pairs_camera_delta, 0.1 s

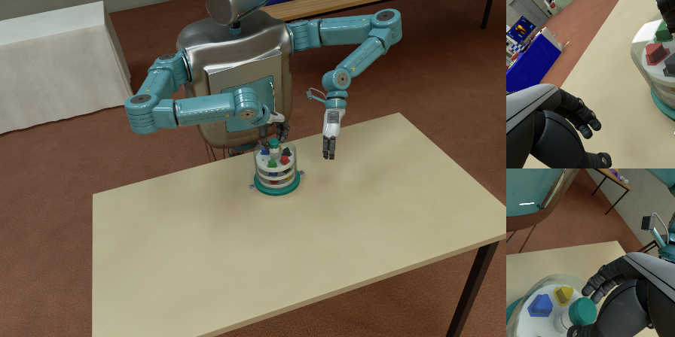R 65 -84 1312, 10 76 64, 73 -49 48, 41, tips 15 19 124, 24 75 125, 6 75 125. L 244 -55 1329, 10 76 64, 16 -64 75, 29, tips 15 -24 124, 24 -69 125, 7 -69 125. Base. Camera 941, -10 -76 -64

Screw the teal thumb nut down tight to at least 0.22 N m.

R: position x=+0 y=-1 z=+1 rotation rx=-2.0 ry=-14.7 rz=-12.3 thumb thumb_x=+0 thumb_y=+0 thumb_z=+0 index index_x=+0 index_y=+0 index_z=+0 middle middle_x=+0 middle_y=+0 middle_z=+0 | L: position x=+0 y=+0 z=+0 grip=+1 thumb thumb_x=+0 thumb_y=+0 thumb_z=+0 index index_x=+0 index_y=+0 index_z=+0 middle middle_x=+0 middle_y=+0 middle_z=+0 | base forward=+0 left=+0 turn_left=+0.0
